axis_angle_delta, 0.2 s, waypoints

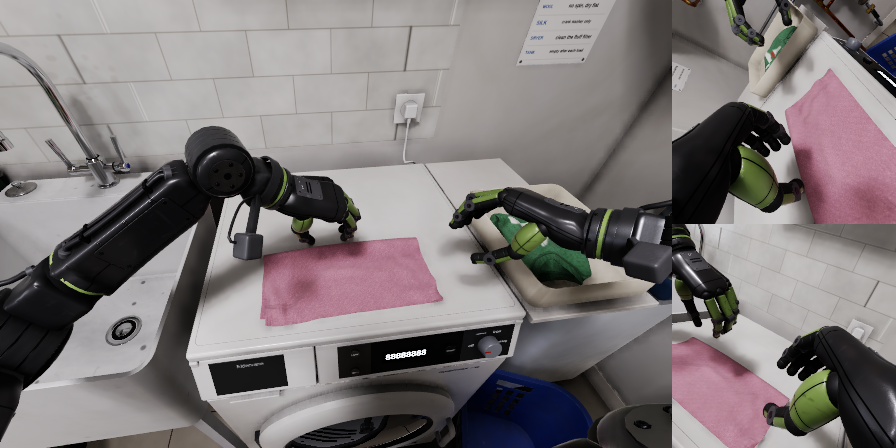R 333 -315 1007, 38 43 -82, 88 11 47, 42, tips 15 18 124, 21 76 125, 4 75 126, -12 76 122, -27 78 109. L 442 -123 971, 27 -14 -95, 14 98 -11, 42, tips 15 -19 124, 21 -76 125, 4 -76 125, -13 -76 122, -28 -78 109. Base. Head -18 42. Camera 100 -28 1318, 71 -23 -67, -31 -95 0

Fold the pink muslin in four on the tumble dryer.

right position: 0.0 0.0 0.0; gripper: 4.2; thumb: 0.0 0.0 0.0; index: 0.0 0.0 0.0; middle: 0.0 -0.1 0.0; ring: 0.0 -0.1 0.0; little: 0.0 0.0 0.0
left position: -2.0 0.0 -0.3; rotation: 0.49 0.87 0.03 8.2; gripper: 4.3; thumb: 0.0 0.0 0.0; index: 0.0 0.1 0.0; middle: 0.0 0.1 0.0; ring: 0.0 0.1 0.0; little: 0.0 0.0 0.0
base: 0.0 0.0 0.0
